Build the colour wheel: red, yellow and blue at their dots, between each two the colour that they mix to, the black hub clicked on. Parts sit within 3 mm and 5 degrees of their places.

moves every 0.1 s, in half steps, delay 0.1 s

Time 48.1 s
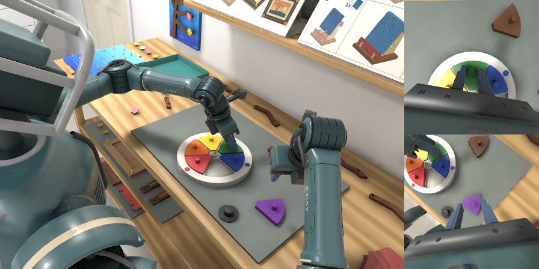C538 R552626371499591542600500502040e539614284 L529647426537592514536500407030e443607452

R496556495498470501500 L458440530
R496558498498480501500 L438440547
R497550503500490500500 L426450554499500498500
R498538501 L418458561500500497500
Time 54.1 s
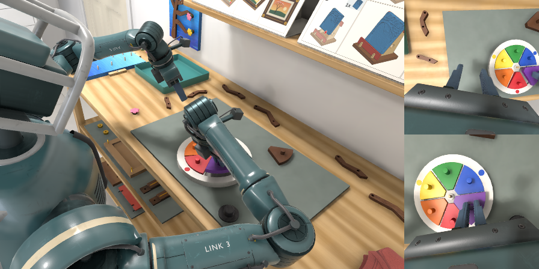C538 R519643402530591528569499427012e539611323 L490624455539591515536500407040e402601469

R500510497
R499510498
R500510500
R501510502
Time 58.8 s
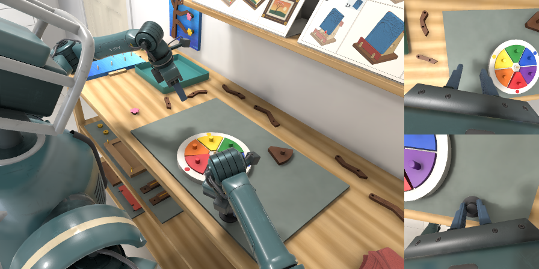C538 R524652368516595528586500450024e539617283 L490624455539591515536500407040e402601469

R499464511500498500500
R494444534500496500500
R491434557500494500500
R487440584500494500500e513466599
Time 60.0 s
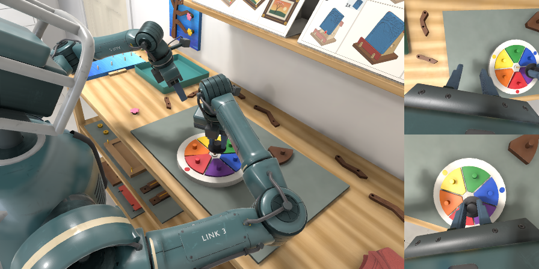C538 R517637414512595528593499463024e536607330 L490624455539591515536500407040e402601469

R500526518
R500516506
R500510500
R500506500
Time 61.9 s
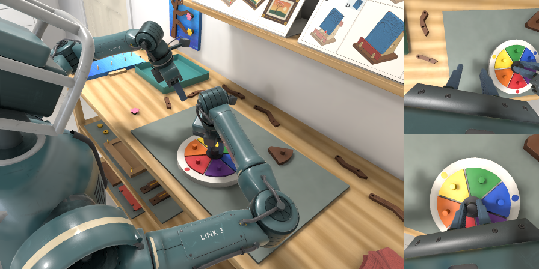C538 R516647418512595530593500464024e535613333 L490624455539591515536500407040e402601469

R502518499
R500522500
R503524500
R503528500
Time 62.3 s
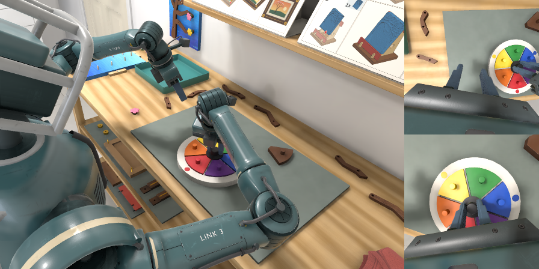C538 R516647418512594531593500464024e535613333 L490624455539591515536500407040e402601469

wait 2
R503516500
R502508499
R503502500
R503498500
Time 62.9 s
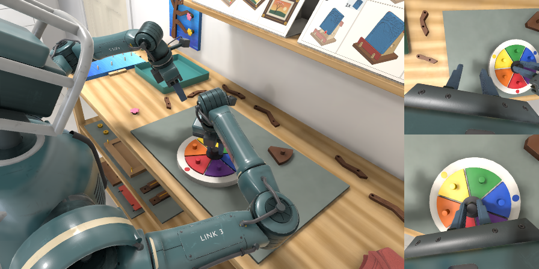C538 R516647418512595531593500464024e535613333 L490625455539591515536500407040e402601469

R503496500
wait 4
R500500500500500500500
hold
hold
hold
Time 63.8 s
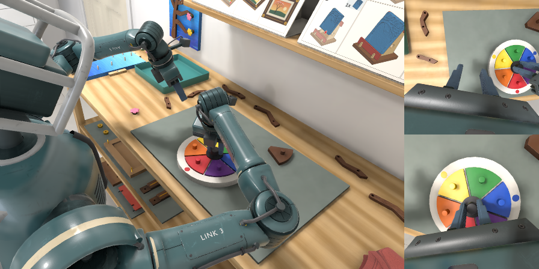C538 R516647418511595530593500464024e535613333 L490624455539591515536500407040e402601469

R500500500500500500516
hold
hold
hold
R500494500
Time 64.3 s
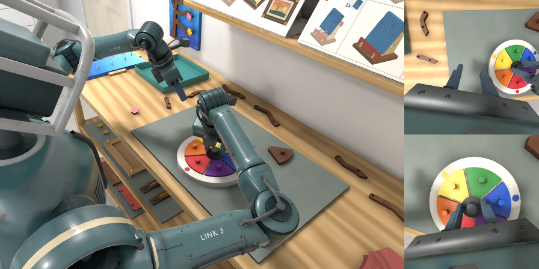C538 R516647418511595530593500464040e535613333 L490624455539591515536500407040e402601469

R502482499
R502466493500500500520
R506448479
R513436463502500499500
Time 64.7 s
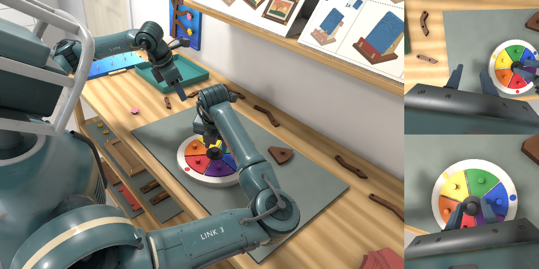C538 R516643418511595530593500464045e535611333 L490624455539591515536500407040e402601469

R522434442504500499500
R526440428506500498500
R528446419506500498500
R528454419506500498500
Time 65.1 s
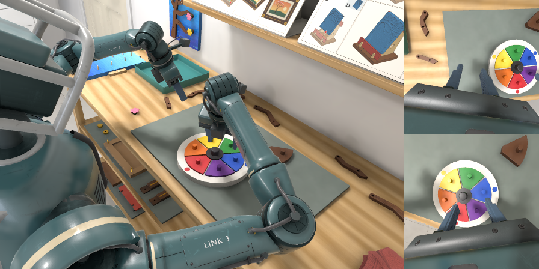C538 R520630407512594532593500464060e539606323 L490624455539591515536500407040e402601469

R528460419504500499500
R528466424503500497500
R524474435503500497500
R517482449
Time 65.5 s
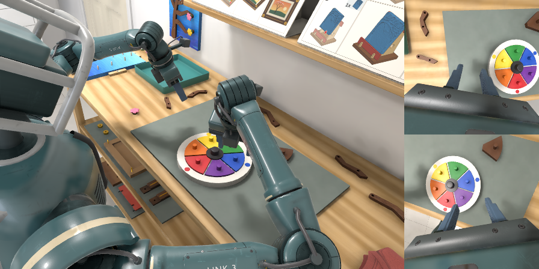C538 R526621390514592536593500464060e542604306 L490624455539591515536500407040e402601469

R513488466502500499500
R509492479
hold
R500500497
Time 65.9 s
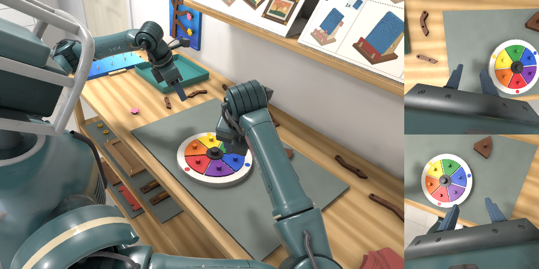C538 R529618382515591538593499464060e542604298 L490624455539591515536500407040e402601469

hold
hold
hold
hold
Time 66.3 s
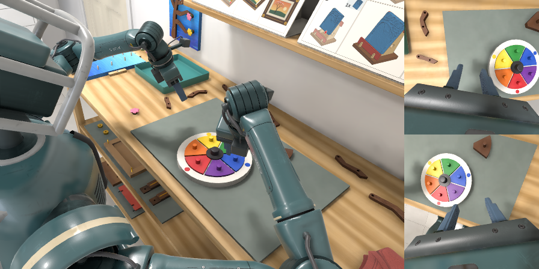C538 R529618381515591537593499464060e542604297 L490624455539591515536500407040e402601469

hold
hold
hold
hold
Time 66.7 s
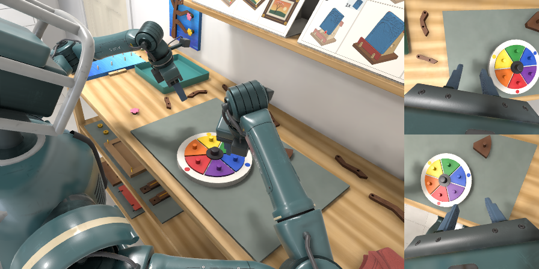C538 R529618381515592537593499464060e542604298 L490624455539591515536500407040e402601469

done
